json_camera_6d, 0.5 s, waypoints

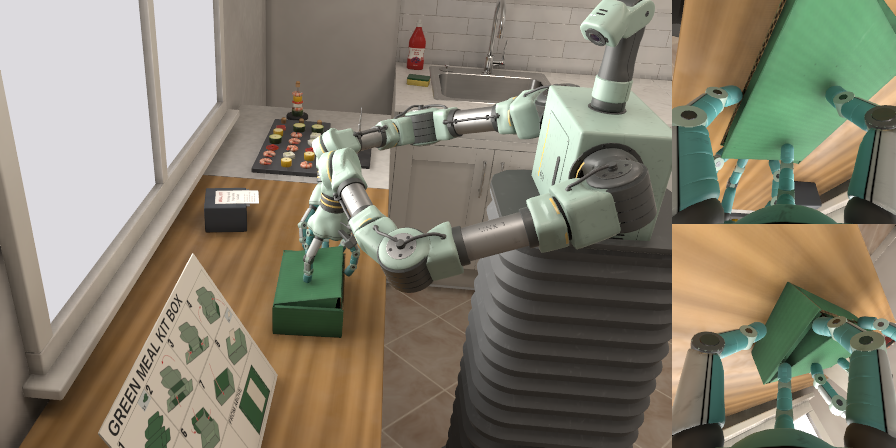R -27 54 1588, -7 100 -6, -3 -6 -100, 62, tips 0 -31 146, 37 22 147, -37 23 147. L -30 92 1474, -16 86 48, -51 34 -79, 95, tips 0 58 147, 50 -29 147, -47 -21 146. Base. Camera 1765, 5 -88 -48
{"right": {"position": [-0.027, 0.054, 1.588], "rotation": [0.997, 0.069, -0.029, -0.025, -0.058, -0.998], "gripper": 0.062, "thumb": [0.000, -0.031, 0.146], "index": [0.037, 0.022, 0.147], "middle": [-0.037, 0.023, 0.147]}, "left": {"position": [-0.030, 0.092, 1.474], "rotation": [0.843, 0.376, -0.384, -0.511, 0.342, -0.788], "gripper": 0.095, "thumb": [0.000, 0.058, 0.147], "index": [0.050, -0.029, 0.147], "middle": [-0.047, -0.021, 0.146]}, "base": [0.000, 0.000, 0.000]}

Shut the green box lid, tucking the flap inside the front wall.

{"right": {"position": [0.002, 0.005, 1.599], "rotation": [0.998, 0.057, -0.016, -0.015, -0.029, -0.999], "gripper": 0.041, "thumb": [0.000, -0.020, 0.145], "index": [0.029, 0.018, 0.146], "middle": [-0.023, 0.013, 0.145]}, "left": {"position": [-0.028, 0.107, 1.483], "rotation": [0.849, 0.245, -0.468, -0.528, 0.409, -0.745], "gripper": 0.120, "thumb": [0.000, 0.066, 0.146], "index": [0.057, -0.033, 0.147], "middle": [-0.062, -0.039, 0.146]}, "base": [0.000, 0.000, 0.000]}
